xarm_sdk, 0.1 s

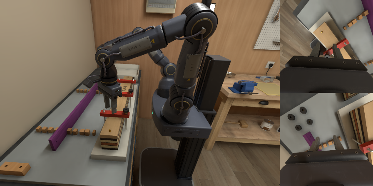R 567 -318 166, -8 -12 -99, -94 35 3, 46. L 389 298 250, 0 0 -100, 72 -69 0, 42. Base. Camera 255 778 590, 2 -88 -47, -100 -4 4
right.set_servo_cartesian([566.7, -317.5, 166.0, 178.0, -8.2, -110.2])
right.set_gripper_position(354)
left.set_servo_cartesian([388.5, 297.5, 250.0, 180.0, -0.1, 46.0])
left.set_gripper_position(328)
base.move(0.0, 0.0, 0.0)

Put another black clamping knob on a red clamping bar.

right.set_servo_cartesian([597.9, -360.3, 138.1, 179.2, -9.2, -116.4])
left.set_servo_cartesian([388.6, 297.5, 250.0, 180.0, -0.1, 46.0])
